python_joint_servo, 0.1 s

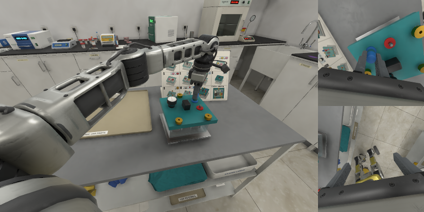R joints 140 57 -101 109 -53 110 -107, 329 -250 361, 0 0 -100, -29 -96 0, 110. L joints 93 11 -87 42 -91 95 -57, 600 130 153, 0 0 -100, -100 -3 0, 22. Torso joints 419. Base. Camera 113 43 455, 68 39 -62, 50 -86 0
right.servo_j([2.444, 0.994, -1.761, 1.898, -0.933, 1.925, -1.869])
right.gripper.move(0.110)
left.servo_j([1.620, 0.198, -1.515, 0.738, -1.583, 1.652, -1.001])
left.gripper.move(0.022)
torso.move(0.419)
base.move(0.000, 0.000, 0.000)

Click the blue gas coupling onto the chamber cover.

right.servo_j([2.439, 0.988, -1.763, 1.890, -0.936, 1.924, -1.873])
left.servo_j([1.587, 0.196, -1.525, 0.731, -1.593, 1.618, -1.006])
left.gripper.move(0.000)
